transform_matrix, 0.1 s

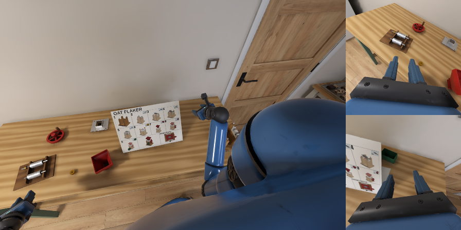R 485 -423 267, 75 -14 -65, 5 -96 26, 52. L 480 490 184, 80 18 -58, 22 -98 0, 30. Base. Camera 97 -33 864, 55 -31 -78, -48 -88 0
right matrix: 0.661 0.052 0.749 0.485 0.232 -0.963 -0.137 -0.423 0.714 0.264 -0.649 0.267; gripper: 0.052
left matrix: 0.562 0.222 0.797 0.480 0.132 -0.975 0.179 0.490 0.817 0.004 -0.577 0.184; gripper: 0.030
base: 0.000 0.000 0.000

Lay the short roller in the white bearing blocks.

right matrix: 0.661 0.053 0.749 0.484 0.230 -0.964 -0.135 -0.425 0.715 0.262 -0.649 0.267
left matrix: 0.562 0.223 0.797 0.480 0.130 -0.975 0.181 0.488 0.817 0.002 -0.576 0.185
base: 0.001 0.005 0.003
